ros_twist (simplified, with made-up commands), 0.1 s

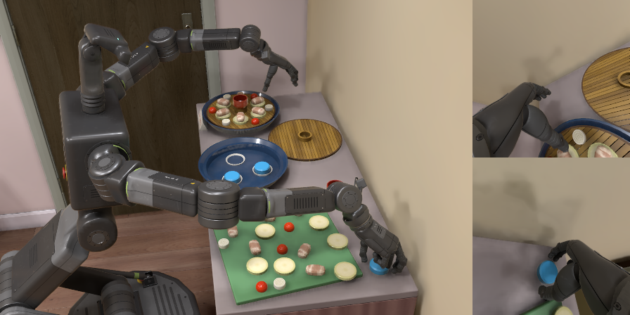R 653 -562 21, 0 0 -100, 73 -68 0, 62, tips 15 8 124, 24 85 125, 7 85 125, -10 40 66, -21 39 60. L 705 252 117, 0 0 -100, -100 0 0, 96, tips 15 12 123, 21 -106 124, 4 -106 125, -13 -107 122, -28 -104 102. Base. Camera 54 -1394 1063, 22 78 -58, 95 -31 -5

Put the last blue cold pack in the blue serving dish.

right_twist: {linear: {x: 0.000, y: 0.000, z: 0.000}, angular: {x: 0.00, y: 0.00, z: 0.00}}
right_gripper: {position: 0.039}
right_thumb: {thumb_x: 0.000, thumb_y: 0.010, thumb_z: 0.000}
right_index: {index_x: 0.000, index_y: -0.011, index_z: 0.000}
right_middle: {middle_x: 0.000, middle_y: -0.021, middle_z: 0.000}
right_ring: {ring_x: 0.000, ring_y: 0.000, ring_z: 0.000}
right_little: {little_x: 0.000, little_y: 0.000, little_z: 0.000}
left_twist: {linear: {x: 0.000, y: 0.000, z: 0.000}, angular: {x: 0.00, y: 0.00, z: 0.00}}
left_gripper: {position: 0.096}
left_thumb: {thumb_x: 0.000, thumb_y: 0.000, thumb_z: 0.000}
left_index: {index_x: 0.000, index_y: 0.000, index_z: 0.000}
left_middle: {middle_x: 0.000, middle_y: 0.000, middle_z: 0.000}
left_ring: {ring_x: 0.000, ring_y: 0.000, ring_z: 0.000}
left_little: {little_x: 0.000, little_y: 0.000, little_z: 0.000}
cmd_vel: {linear: {x: 0.000, y: 0.000}, angular: {z: 0.00}}
